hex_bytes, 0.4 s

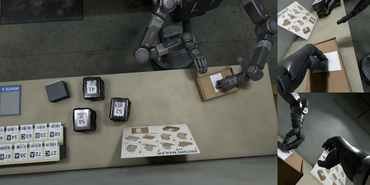R 374 1165 314, 17 41 -90, 28 -89 -35, 50, tips 15 14 124, 21 79 125, 4 80 126, -13 80 122, -28 82 109. L 518 1251 266, -12 98 17, 85 1 53, 0, tips 14 -42 124, 21 -52 126, 4 -52 124, -12 -50 121, -28 -53 110. Base. Camera 1339, 0 99 15, 100 0 0

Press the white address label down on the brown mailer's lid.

80280180480080080079680080080080080080080080080080080080080080080095D85E7B2800800800FFF800800800800800800800800800800800800800800800800800800
